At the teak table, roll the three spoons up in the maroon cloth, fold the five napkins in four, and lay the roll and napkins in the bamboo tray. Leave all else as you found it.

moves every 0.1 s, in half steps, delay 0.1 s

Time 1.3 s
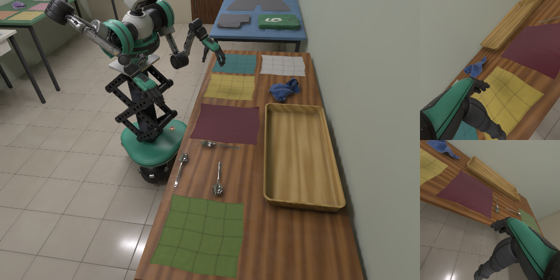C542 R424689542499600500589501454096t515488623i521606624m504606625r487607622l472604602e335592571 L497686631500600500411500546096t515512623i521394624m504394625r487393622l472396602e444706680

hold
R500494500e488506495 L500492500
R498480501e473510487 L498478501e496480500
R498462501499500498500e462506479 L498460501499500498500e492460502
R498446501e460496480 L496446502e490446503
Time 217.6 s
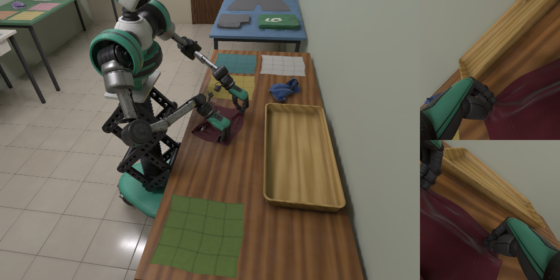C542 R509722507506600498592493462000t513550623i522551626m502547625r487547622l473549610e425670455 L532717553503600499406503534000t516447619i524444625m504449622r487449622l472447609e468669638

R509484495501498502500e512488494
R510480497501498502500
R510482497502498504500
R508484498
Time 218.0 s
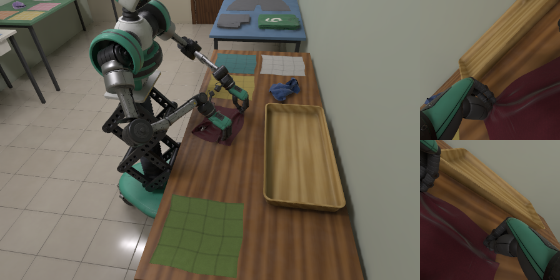C542 R511719506505600498593495463000t513550623i522551626m502547625r487547622l473549610e427669454 L532717553503600499406503534000t516447619i524444625m504449622r487449622l472447609e468669638

R507486496t502493501i499499499m502503500r500504500l500504500
R504490498t501493500i500499500
R502496499t501493500i500499500m501503500
Rt500497499i500497499
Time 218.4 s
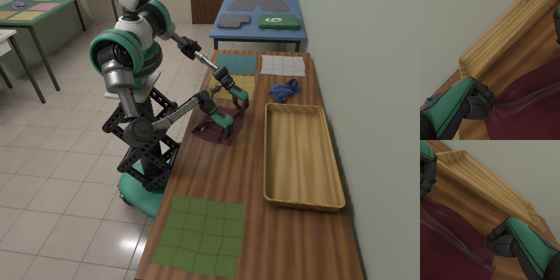C542 R512717506504600499593496464000t514547624i522554626m504549625r488550622l473552610e428668453 L532717553503600499406503534000t516447619i524444625m504449622r487449622l472447609e468669638

Rt499499499i500496499
Rt500501499
hold
Ri500499500
R498500501t500497500i501504501m499503501r500503500l500503500
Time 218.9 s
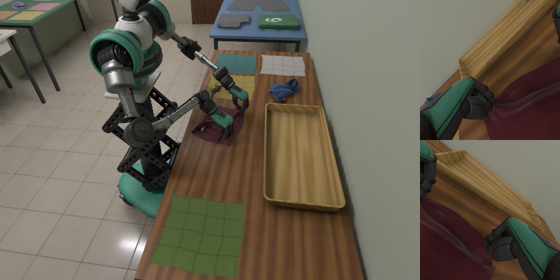C542 R512717506504600499593496464000t514544623i523551626m503550625r487551622l473553610e428668453 L532717553503600499406503534000t516447619i524444625m504449622r487449622l472447609e468669638

R496500502501500502500t500492501i500506501m499507501r500506500l500505500
R494500501t500489501i501511502m500510501r500508500l500508500
R492500502t500493501i500509501m501505500r500505500l500505500
R490500503t500493501i500511501m501506500r500506500l500506500
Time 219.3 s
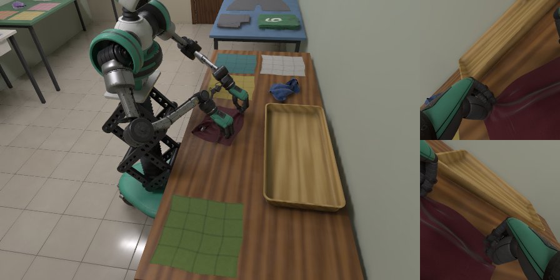C542 R511717506503600499593497464005t514536623i523555627m503558626r487557622l473559610e428668453 L532717553503600499406503534000t516447619i524444625m504449622r487449622l472447609e468669638

R488500504t500497501i499508500m500502500r500503500
R488500504500502500500t501495500i499507498m500506499r500506500l500506500
R487500505t501499500i500507500m500502500r500502500l500502500
R488502506501502502500t501496500i500509498m501506500r500506500l500505500
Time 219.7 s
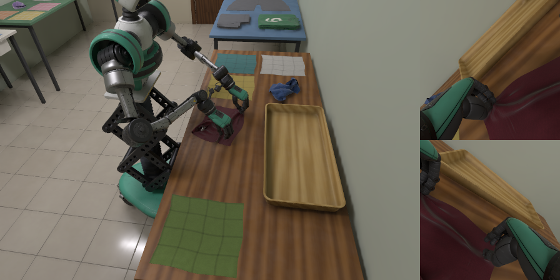C542 R509717507503600499593497463016t514531624i521561628m503562625r487563622l473565610e427668453 L532717553503600499406503534000t516447619i524444625m504449622r487449622l472447609e468669638

R488502506t501499500i500502498m501501500r500501500l500501500
R488502506t500494500i499504498m500506499r500506500l500506500
R488500504t500497500i499501499m500502500r500503500l499503500
R490500503t500493500i500506500m500506500r500506500l499506500
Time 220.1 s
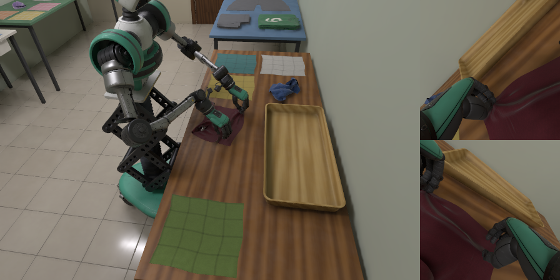C542 R507717508502600500593498463024t515527624i521566625m504567625r487567622l473569610e426669453 L532717553503600499406503534000t516447619i524444625m504449622r487449622l472447609e468669638

R493502504t500496500
R493502504t500494500i500506500m500506500r500506500l500506500
R495504503
R496504502
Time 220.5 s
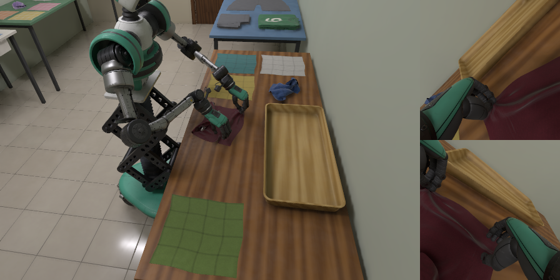C542 R505718509502600500593498463036t515521624i521573625m504573625r487573622l472575610e425669453 L532717553503600499406503534000t516447619i524444625m504449622r487449622l472447609e468669638

R498508501
R498512501
R498514501
R498514501
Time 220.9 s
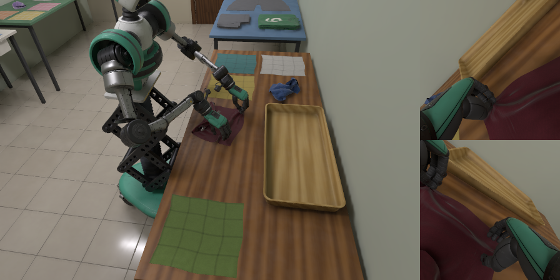C542 R505720509502600500593498463039t515520624i521574625m504574625r487575622l472577610e425669453 L532717553503600499406503534000t516447619i524444625m504449622r487449622l472447609e468669638

R498512501
R500510500
hold
R500504500
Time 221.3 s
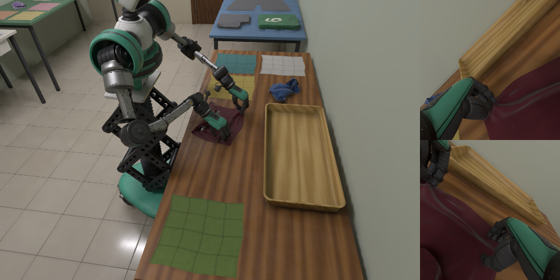C542 R505722509502600500593498463040t514519624i521574625m504574625r487575622l472577610e424670454 L532717553503600499406503534000t516447619i524444625m504449622r487449622l472447609e468669638

hold
Rt501500500
hold
Rt501502500i500498500m500498500r500498500l500499500
Rt501505500m500499500r500494500l500494500
Rt502512498i500495499m500497499
Rt502522495i500490498m500495498
Rt502522495i500489498m500494499r500497500l500497500
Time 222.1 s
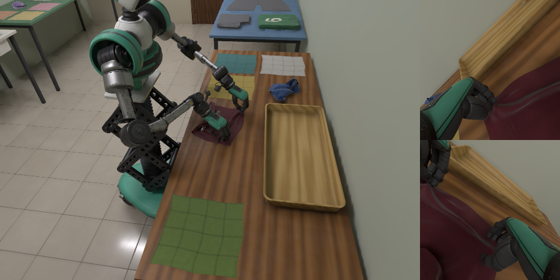C542 R505722509502600500593498463034t515523624i521572625m504573625r487570622l472572610e424670454 L532717553503600499406503534000t516447619i524444625m504449622r487449622l472447609e468669638

R500500500t502521493i500488497m500493498r500497500l500497500
Rt501509498i500493499m500494500r500495500l500495500
Rt498485505i500507502m500503501r500500499l500500499
Rt499489505i500504502m500503502r500497500l500497500
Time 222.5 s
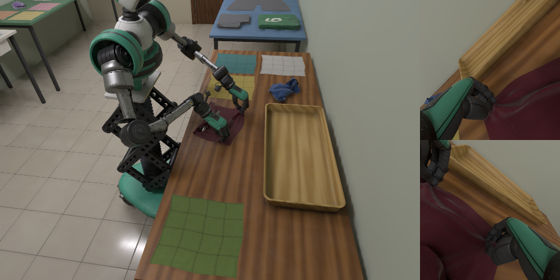C542 R505722509502600500593498463001t517546618i521560622m504565623r487567622l472568610e424670454 L532717553503600499406503534000t516447619i524444625m504449622r487449622l472447609e468669638

Rt500499501i500499500m500500501r500496500l500497500
Rt500494502i500501501m500499501r500499500l500499500
Rt500498501m500501500r500498500l500498500
Rt500503500i500499500m500499500r500499500l500498500
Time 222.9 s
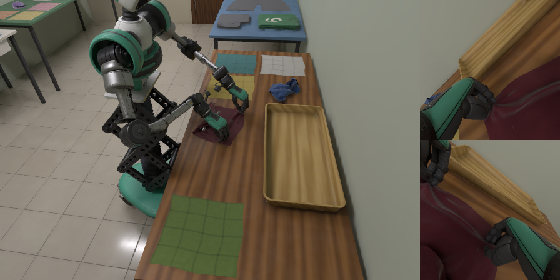C542 R505722509502600500593498463011t516538622i521562624m504566625r487563622l472565609e424670454 L532717553503600499406503534000t516447619i524444625m504449622r487449622l472447609e468669638

Rt501514496i500493498m500497499
Rt502522491i500488496m500493498
Rt503523489i499487496m500492498r500498500l500499500
R500500500499500498500t502518491i499489496m500493498l500498500
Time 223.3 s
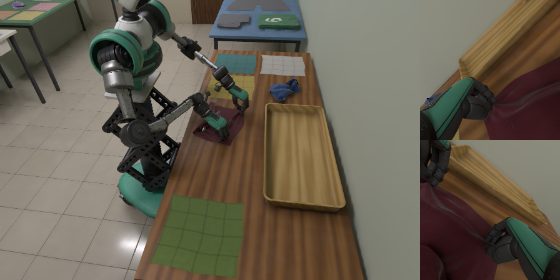C542 R505722509502600500593498463001t516546620i521559623m504564624r487562622l473564609e424670454 L532717553503600499406503534000t516447619i524444625m504449622r487449622l472447609e468669638

Rt503517492i499487496r500498500
Rt503516492i500486495m500496499r500498500l500498500
Rt503517491i500484494m500496499r500497500l500498500
Rm500495499l500498500
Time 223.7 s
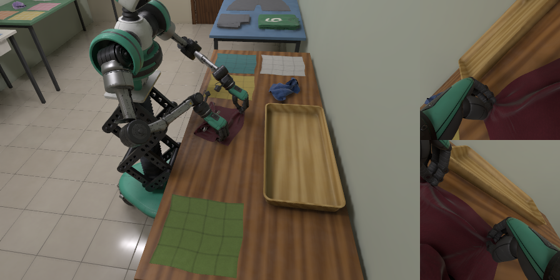C542 R505722509503600499593497463000t515550619i521560624m504559623r487560622l473562609e424670454 L532717553503600499406503534000t516447619i524444625m504449622r487449622l472447609e468669638

Rt503517491i498483494r500498500l500498500
Rl500498500
Rt503518490i498482493m501495498r500498500
Rl500498500
Rt504519490
hold
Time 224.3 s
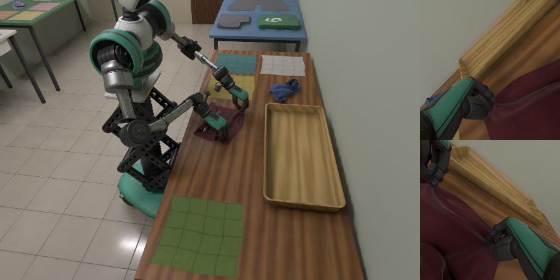C542 R505722509503600499593497463000t515551619i521560625m504557623r487556622l473558609e424670454 L532717553503600499406503534000t516447619i524444625m504449622r487449622l472447609e468669638

hold
Ri499481493m500494498
hold
Rr500499500
Rt504519489i500480492l500499500
Rm501494497
Rt504520489
hold
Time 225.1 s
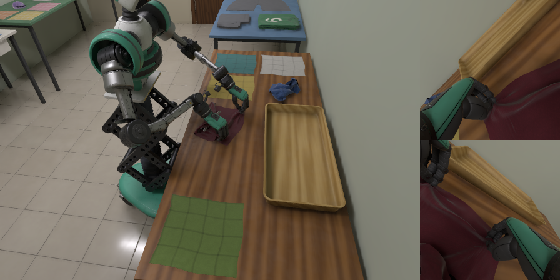C542 R505722509503600499593497463000t516551619i523560625m504557624r487555622l473557609e424670454 L532717553503600499406503534000t516447619i524444625m504449622r487449622l472447609e468669638

hold
Rr500499500
R500500500
R500498500
R502494499
R504490498
R505486497
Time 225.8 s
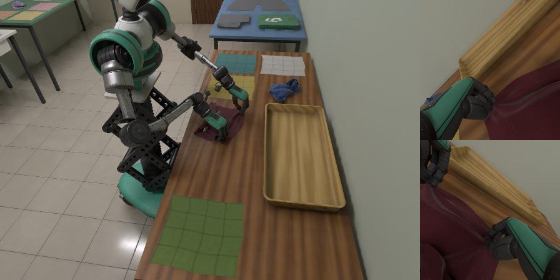C542 R505721509503600499593497463000t516551620i524560625m504557624r487554622l473556609e424670454 L532717553503600499406503534000t516447619i524444625m504449622r487449622l472447609e468669638

R505484497500498500500
R506482499
R506484499
R504486498
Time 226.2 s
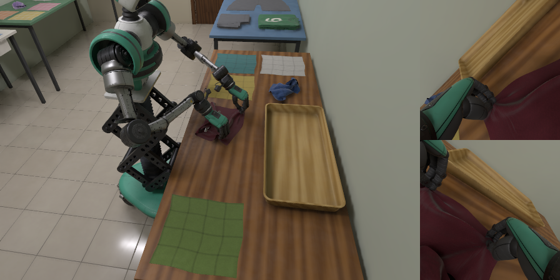C542 R506718509503600499593497464000t516551620i524560625m504557624r487554622l473556609e425669453 L532717553503600499406503534000t516447619i524444625m504449622r487449622l472447609e468669638

R504490498
hold
R502498499
hold
